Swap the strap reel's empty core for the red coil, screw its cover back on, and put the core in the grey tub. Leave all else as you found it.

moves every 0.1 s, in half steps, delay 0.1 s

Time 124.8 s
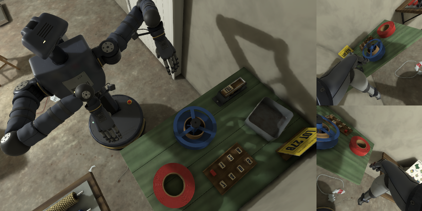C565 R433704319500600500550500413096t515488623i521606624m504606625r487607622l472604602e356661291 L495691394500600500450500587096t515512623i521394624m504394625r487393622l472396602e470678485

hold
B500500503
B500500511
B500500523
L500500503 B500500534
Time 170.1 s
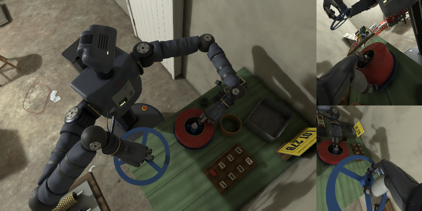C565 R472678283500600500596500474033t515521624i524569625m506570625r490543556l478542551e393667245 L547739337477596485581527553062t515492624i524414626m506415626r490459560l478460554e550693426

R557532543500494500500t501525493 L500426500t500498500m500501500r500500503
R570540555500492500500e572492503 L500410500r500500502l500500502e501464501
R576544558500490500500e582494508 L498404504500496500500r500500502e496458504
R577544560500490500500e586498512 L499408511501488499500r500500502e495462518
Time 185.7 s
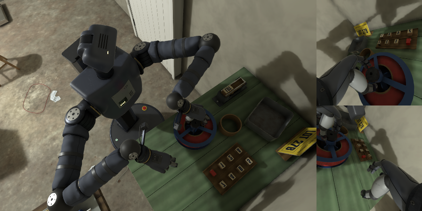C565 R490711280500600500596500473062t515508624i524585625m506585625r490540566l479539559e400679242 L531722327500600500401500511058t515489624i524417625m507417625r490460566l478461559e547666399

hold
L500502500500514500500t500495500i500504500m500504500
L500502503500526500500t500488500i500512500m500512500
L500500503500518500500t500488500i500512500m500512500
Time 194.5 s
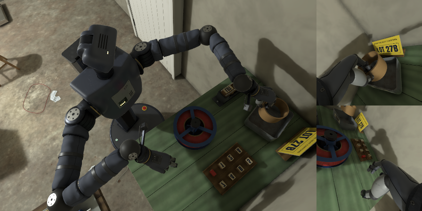C565 R490711280500600500596500473062t515508624i524585625m506585625r490540566l479539559e400679242 L617716341523597498403523509000t515461624i525448625m507446625r490457556l478459551e550678420

L551534500500480497500
L527544500500490497500
L511546501
L503542503
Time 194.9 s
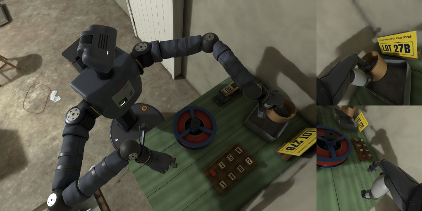C565 R490711280500600500596500473062t515508624i524585625m506585625r490540566l479539559e400679242 L625724341524597500403524500000t515461624i525448625m507446625r490457556l478459551e551681413

L499524501
L500508500
hold
hold
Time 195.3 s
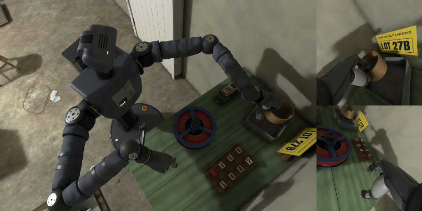C565 R490711280500600500596500473062t515508624i524585625m506585625r490540566l479539559e400679242 L625727341524597500403524500000t515461624i525448625m507446625r490457556l478459551e551683414

L499520499
L499544496
L499562496e500516494
L499564499t504481493i496510496
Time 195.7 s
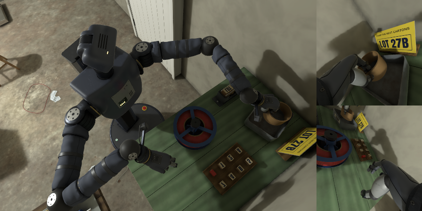C565 R490711280500600500596500473062t515508624i524585625m506585625r490540566l479539559e400679242 L625736341524597500403524500000t515461624i525448625m507446625r490457556l478459551e552686413

L500554500
L500540500
L497530500
L497524500
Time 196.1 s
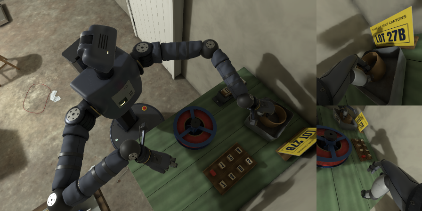C565 R490711280500600500596500473062t515508624i524585625m506585625r490540566l479539559e400679242 L625746341524597500403524500000t515460624i523447626m507446625r490457556l478459551e552690412

L500514500
L500504500
hold
hold
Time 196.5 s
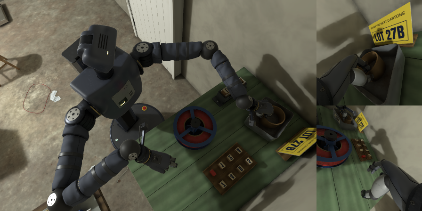C565 R490711280500600500596500473062t515508624i524585625m506585625r490540566l479539559e400679242 L625747341524597500403524500000t515460624i523447626m507446625r490457556l478459551e552691412

Lt502487495i498509496m499507496
L500500500t501495499i500503499m500502499
Lt500501500i500499500m500499500
Lt500502500i500498500m500498500
L500500500t500503500i500497500m500497500
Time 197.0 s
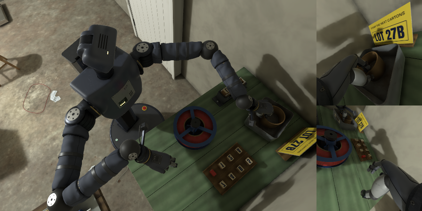C565 R490711280500600500596500473062t515508624i524585625m506585625r490540566l479539559e400679242 L625747341524597500403524500003t515462624i523445626m507444625r490457556l478459551e552691412

Lt500504500i500496500m500496500
Lt500512500i500487500m500489500r500502504l500501504
L500494500t500512500i500487499m500488500r500501504l500501503
L500472500t500509500r500502507l501502506
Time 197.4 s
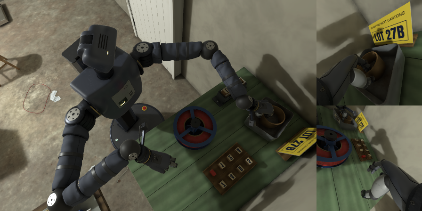C565 R490711280500600500596500473062t515508624i524585625m506585625r490540566l479539559e400679242 L625747341524597500403524500023t515472624i523434626m507435625r490458559l478459553e552691412

L500444500i500496500r500500504l500500503
L499412501m499499500r500500503l500500503e498460510
L494390505r500500502l500500502e498452510
L481386517r500500502e494454529
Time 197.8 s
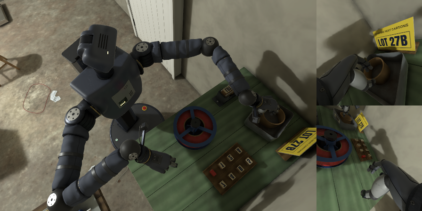C565 R490711280500600500596500473062t515508624i524585625m506585625r490540566l479539559e400679242 L624729341524597500403524500031t515476624i523430626m506431625r490459563l478460557e552683414

L466400531e493460541
L463428533r500500501l501500501e492470545
L467456529r500501501e492482539
L482480516
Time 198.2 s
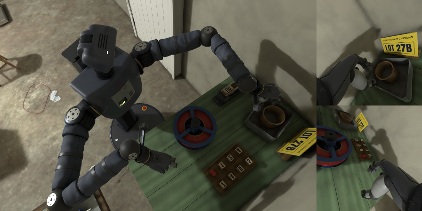C565 R490711280500600500596500473062t515508624i524585625m506585625r490540566l479539559e400679242 L617713348525597500403525500031t515476624i523430626m506431625r490459565l479460559e550676423

Lr500501501
Ll500501501
hold
L499500501
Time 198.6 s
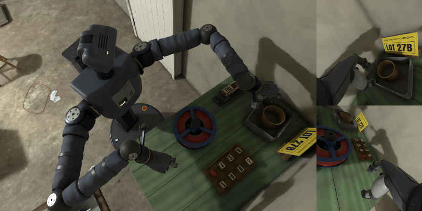C565 R490711280500600500596500473062t515508624i524585625m506585625r490540566l479539559e400679242 L616712348524597500403524500031t515476624i523430626m506431625r490460566l479461560e550676424

hold
hold
hold
hold
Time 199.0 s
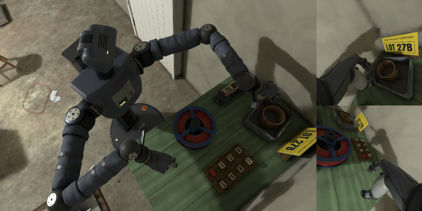C565 R490711280500600500596500473062t515508624i524585625m506585625r490540566l479539559e400679242 L616712348524597500403524500031t515476624i523430626m506431625r490460566l478461560e550676424

hold
hold
hold
hold
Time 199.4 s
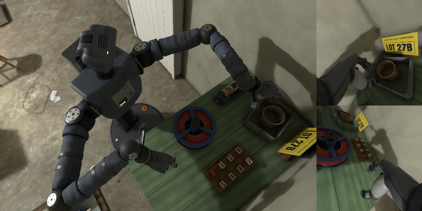C565 R490711280500600500596500473062t515508624i524585625m506585625r490540566l479539559e400679242 L616712348524597500403524500031t515476624i523430626m506431625r490460566l478461560e550676424

hold
hold
hold
hold
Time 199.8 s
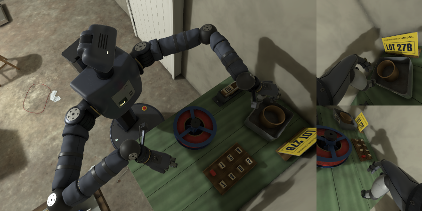C565 R490711280500600500596500473062t515508624i524585625m506585625r490540566l479539559e400679242 L616712348524597500403524500031t515476624i523430626m506431625r490460566l478461560e550676424

done
